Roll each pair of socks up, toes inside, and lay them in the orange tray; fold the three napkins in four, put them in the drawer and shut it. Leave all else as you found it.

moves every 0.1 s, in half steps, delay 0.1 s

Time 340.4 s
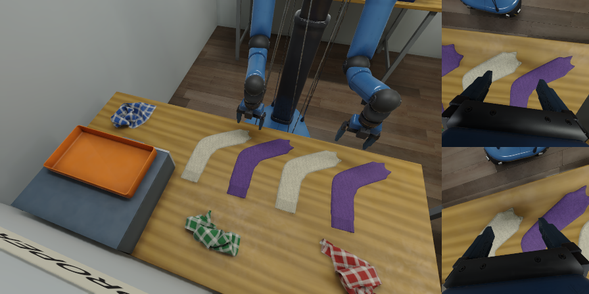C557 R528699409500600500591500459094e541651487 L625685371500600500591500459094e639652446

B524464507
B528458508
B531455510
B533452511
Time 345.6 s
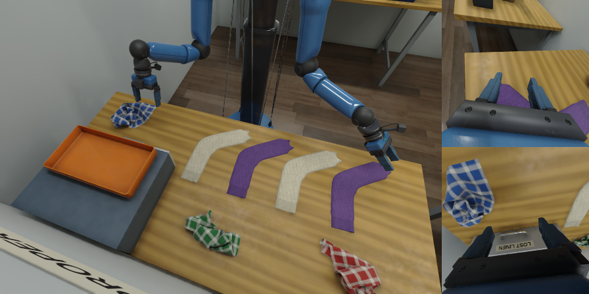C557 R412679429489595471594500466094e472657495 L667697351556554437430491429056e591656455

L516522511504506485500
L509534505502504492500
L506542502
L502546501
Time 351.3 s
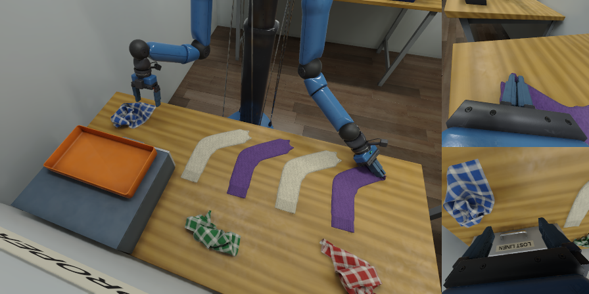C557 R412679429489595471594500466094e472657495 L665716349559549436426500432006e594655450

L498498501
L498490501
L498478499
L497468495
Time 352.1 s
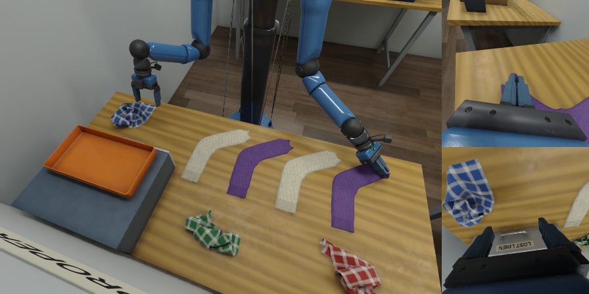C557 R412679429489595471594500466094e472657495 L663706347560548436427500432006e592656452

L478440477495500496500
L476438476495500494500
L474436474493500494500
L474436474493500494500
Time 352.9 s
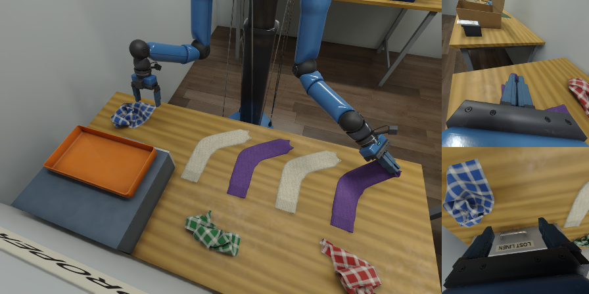C557 R412679429489595471594500466094e472657495 L652679337564538433428500431006e589656452

L476436476
L475436478497500497500
L475436478497500497500
L478436477497500497500
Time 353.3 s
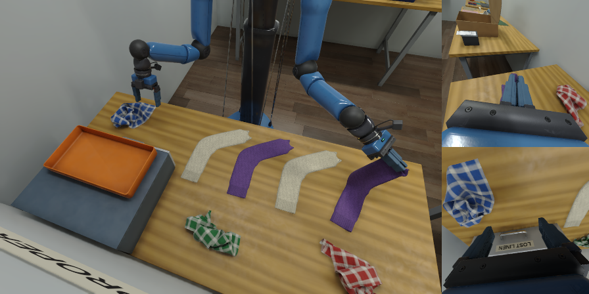C557 R412679429489595471594500466094e472657495 L646665331565535432428500431006e589655448

L478436477
L477436479498500499500
L477436479497500497500
L477434479
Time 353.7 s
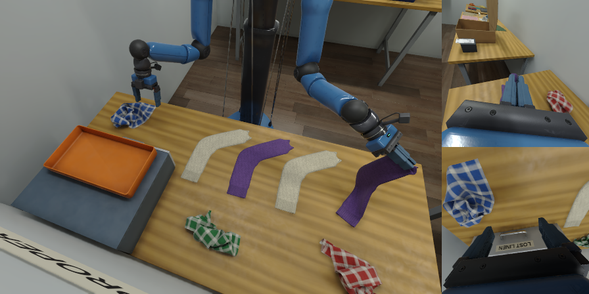C557 R412679429489595471594500466094e472657495 L641651327565533432428500431006e588654443

L479436479499500498500
L477434479
L474440480498500499500
L471444483496500499500
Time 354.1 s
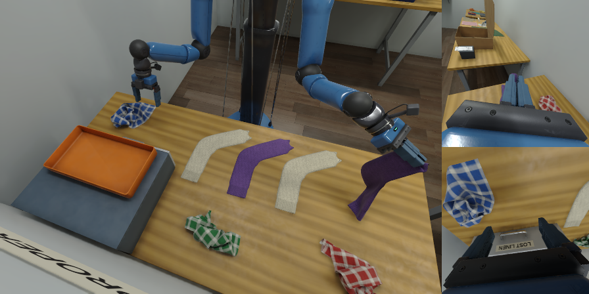C557 R412679429489595471594500466094e472657495 L636637322566531431428500431006e588652436

L464452488
L456464494
L447474497501500498500
L446482501
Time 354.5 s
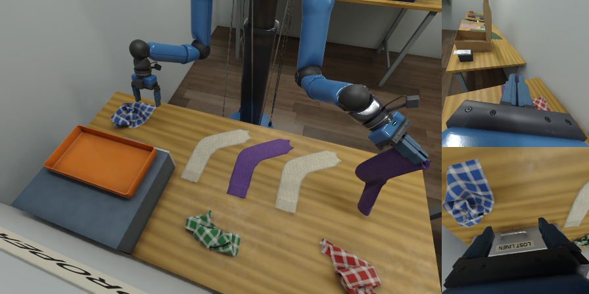C557 R412679429489595471594500466094e472657495 L628627320566529431428499431006e586650430

L464490502
hold
hold
hold
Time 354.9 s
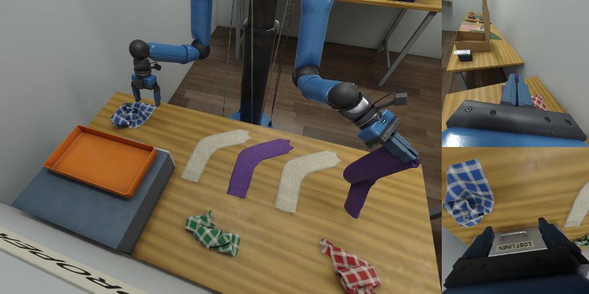C557 R412679429489595471594500466094e472657495 L621626320566529431428500431006e583649429

hold
hold
hold
hold
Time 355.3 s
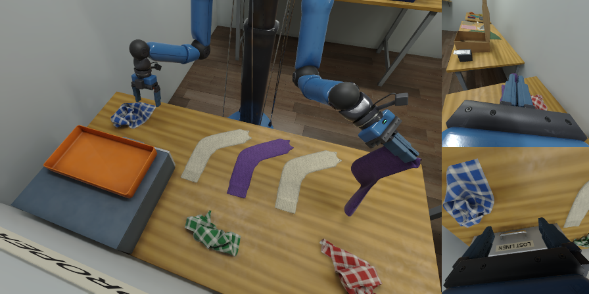C557 R412679429489595471594500466094e472657495 L621626320566529431428500431006e583649429

hold
hold
hold
hold
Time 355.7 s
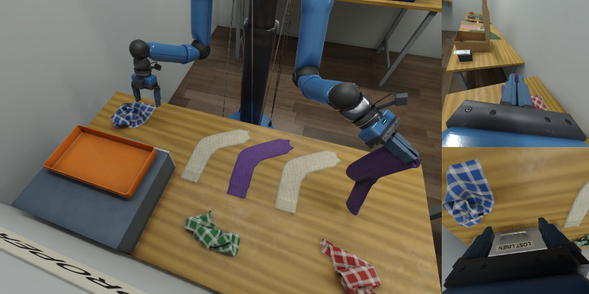C557 R412679429489595471594500466094e472657495 L621626320566529431428500431006e583649429

hold
hold
hold
hold
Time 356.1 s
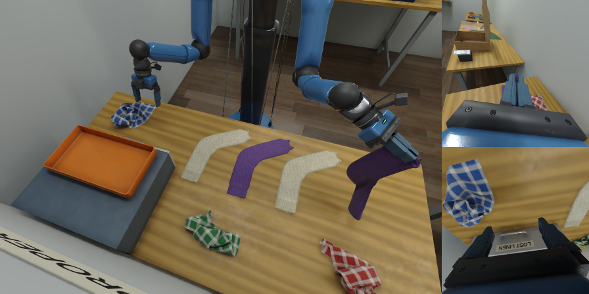C557 R412679429489595471594500466094e472657495 L621626320566529431428500431006e583649429

hold
hold
hold
hold
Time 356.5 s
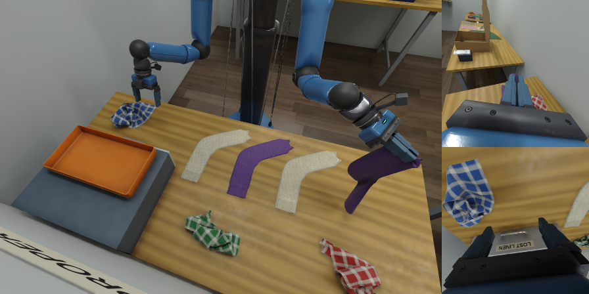C557 R412679429489595471594500466094e472657495 L621626320566529431428500431006e583649429

hold
hold
hold
hold
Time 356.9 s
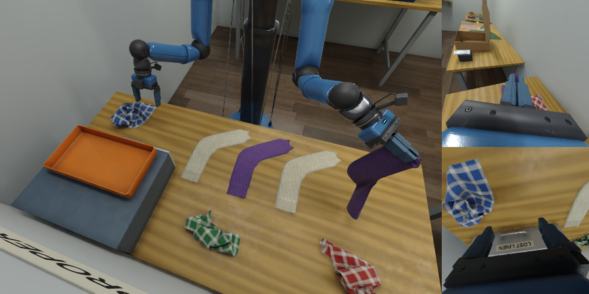C557 R412679429489595471594500466094e472657495 L621626320566529431428500431006e583649429

hold
hold
hold
hold
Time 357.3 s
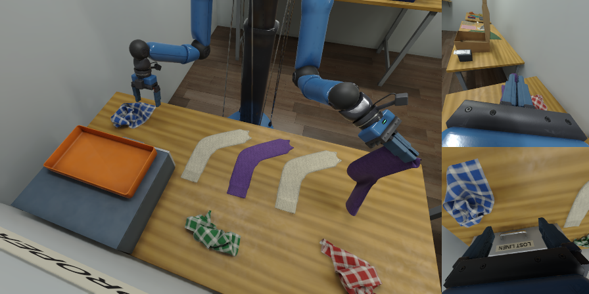C557 R412679429489595471594500466094e472657495 L621626320566529431428500431006e583649429

hold
hold
hold
hold
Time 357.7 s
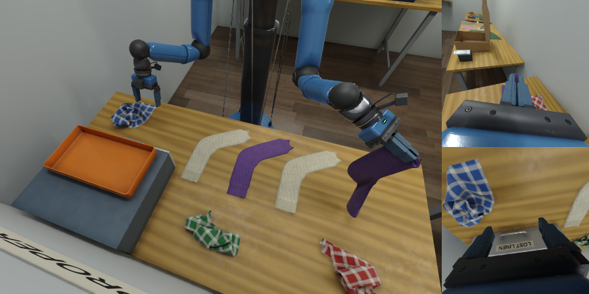C557 R412679429489595471594500466094e472657495 L621626320566529431428500431006e583649429

hold
hold
hold
hold
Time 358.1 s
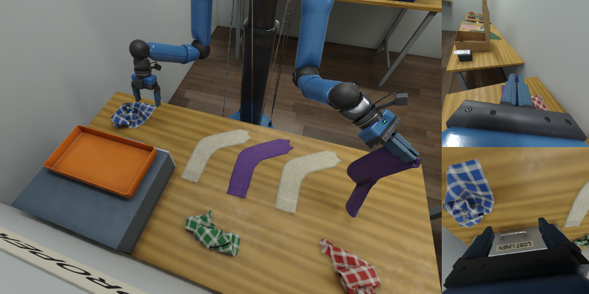C557 R412679429489595471594500466094e472657495 L621626320566529431428500431006e583649429

hold
hold
hold
hold
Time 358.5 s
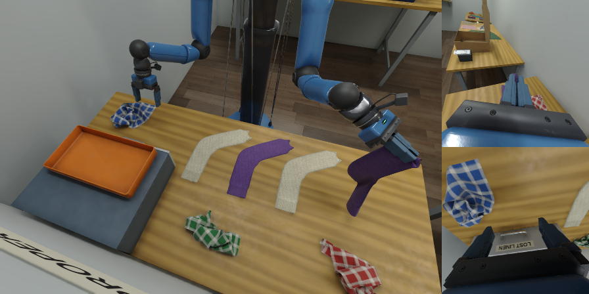C557 R412679429489595471594500466094e472657495 L621626320566529431428500431006e583649429

hold
hold
hold
hold
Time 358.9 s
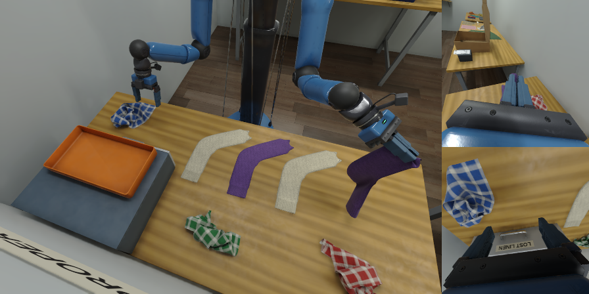C557 R412679429489595471594500466094e472657495 L621626320566529431428500431006e583649429

hold
hold
hold
hold
hold
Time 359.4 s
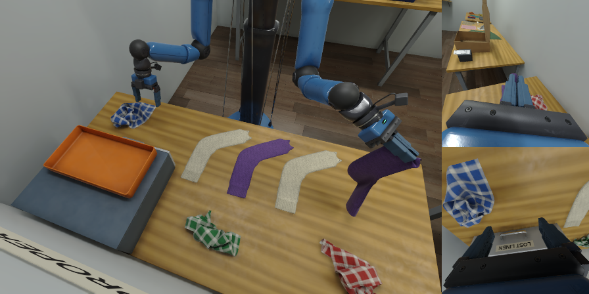C557 R412679429489595471594500466094e472657495 L621626320566529431428500431006e583649429

hold
hold
hold
hold
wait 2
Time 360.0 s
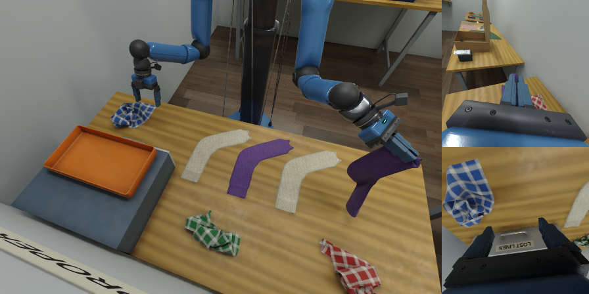C557 R412679429489595471594500466094e472657495 L621626320566529431428500431006e583649429

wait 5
L496500501
L491500502
L485500502
L477498502498502499500
L466498503
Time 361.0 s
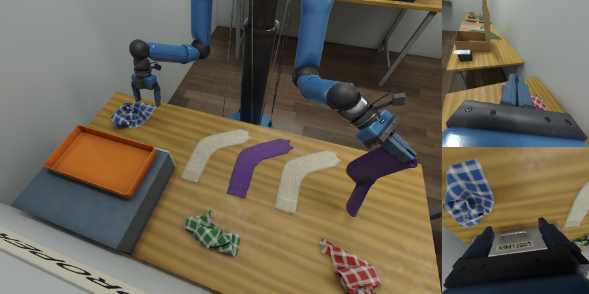C557 R412679429489595471594500466094e472657495 L620626320566529431428500431006e582649429

L460500503
L449500504
L443500504
L436498505
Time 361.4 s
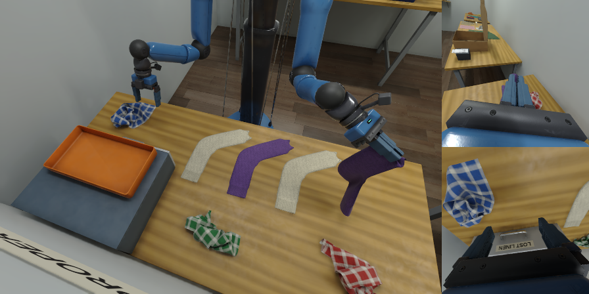C557 R412679429489595471594500466094e472657495 L611626320566528430427500431006e579650430

L432498503
L432498503
L432498505500502500500
L432500505
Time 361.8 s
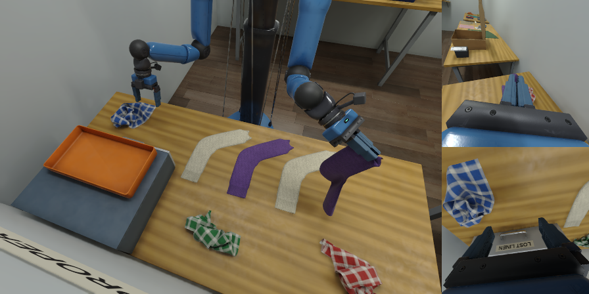C557 R412679429489595471594500466094e472657495 L596626321566528430427500431006e574649430

L432500505
L432498503
L432498503
L432500503
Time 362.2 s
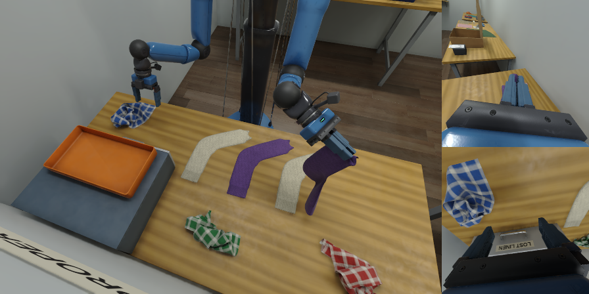C557 R412679429489595471594500466094e472657495 L581625322565528430427500432006e568648429

L432500505
L432498505500502500500
L430498505
L432500505
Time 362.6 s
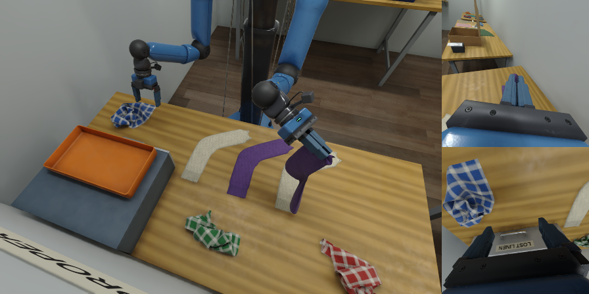C557 R412679429489595471594500466094e472657495 L566625323565528429426500432006e562645427

L432500503
L432498503
L432498505
L432500505500502500500
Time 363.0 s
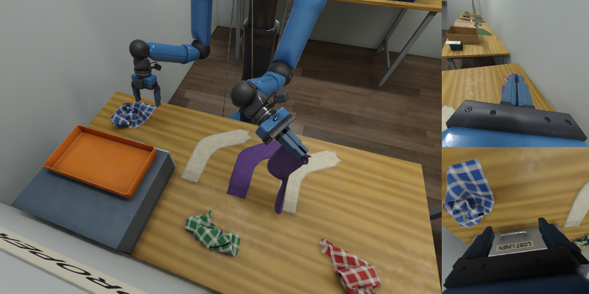C557 R412679429489595471594500466094e472657495 L551625324565528429426500433006e554642425

L432500503
L432498503
L432498505
L432498505
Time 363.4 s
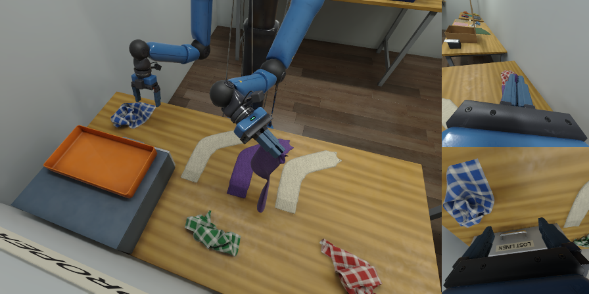C557 R412679429489595471594500466094e472657495 L536625325564528429426500433006e546637424

L432498505500502500500
L432500505
L432500503
L434498504
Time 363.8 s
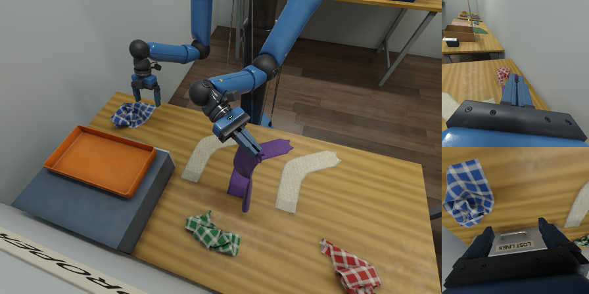C557 R412679429489595471594500466094e472657495 L520625326564528428425500434006e538631422

L441498504
L449498504
L455498504500502500500
L466500503
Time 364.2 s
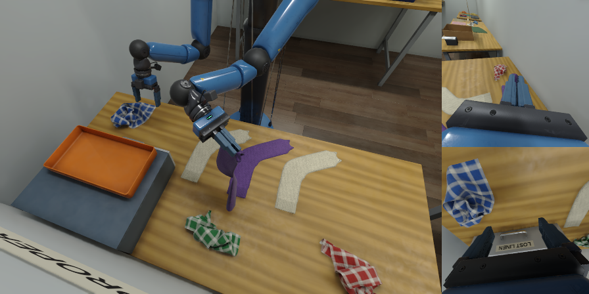C557 R412679429489595471594500466094e472657495 L507625327564527428425500434006e529623421

L474500503
L481498501
L489500501
L496500501
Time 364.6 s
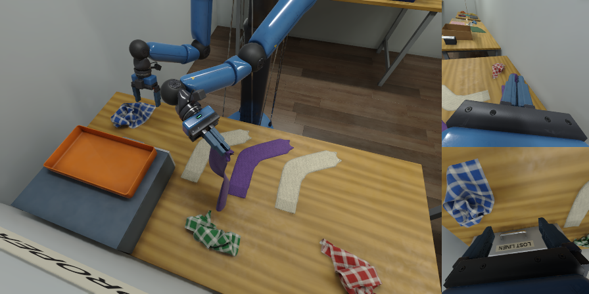C557 R412679429489595471594500466094e472657495 L501625327563527428425500434006e525618420

hold
hold
hold
L502502501
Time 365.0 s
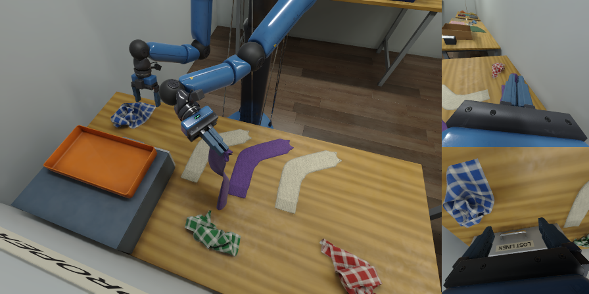C557 R412679429489595471594500466094e472657495 L500625327563527428425500434006e525618420

L504508501
L505518504
L509528507
L510534509
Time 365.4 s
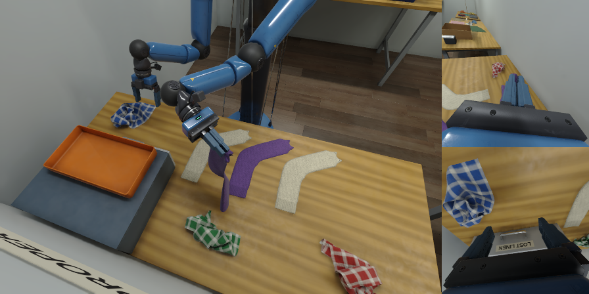C557 R412679429489595471594500466094e472657495 L501627328563528428425500434006e525619420

L514536510
L517534513
L520532518
L523526521
